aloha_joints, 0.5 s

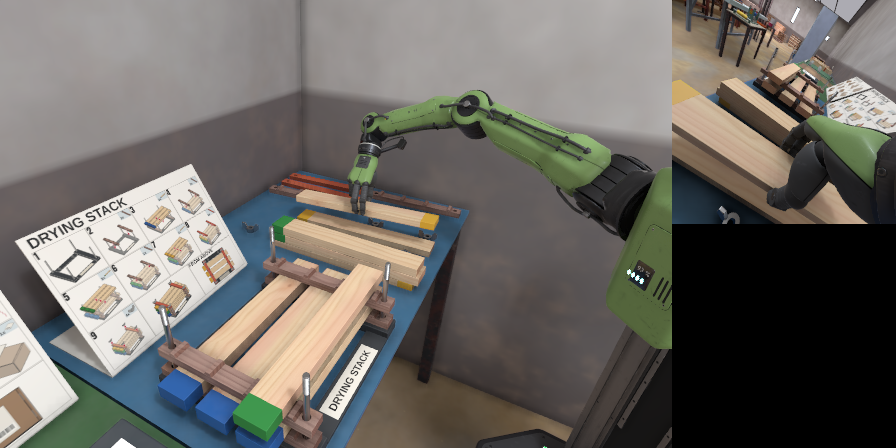R joints -51 112 44 80 70, 412 -590 95, 0 5 -100, 59 80 4, 52, tips 15 13 124, 24 80 125, 6 80 125, -10 42 56. Torso joints 571. Base. Camera 705 379 609, -19 -85 -50, -98 20 3
[-0.889, 1.950, 0.771, 1.402, 1.222, 0.54, 0.015, 0.013, 0.124, 0.024, 0.080, 0.125, 0.006, 0.080, 0.125, -0.010, 0.042, 0.056, 0.571, 0.000, 0.000, 0.000]

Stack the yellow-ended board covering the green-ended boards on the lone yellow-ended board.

[-0.884, 1.953, 0.761, 1.413, 1.226, 0.39, 0.016, 0.042, 0.118, 0.023, 0.064, 0.123, 0.005, 0.065, 0.122, -0.011, 0.043, 0.056, 0.548, 0.000, 0.000, 0.000]
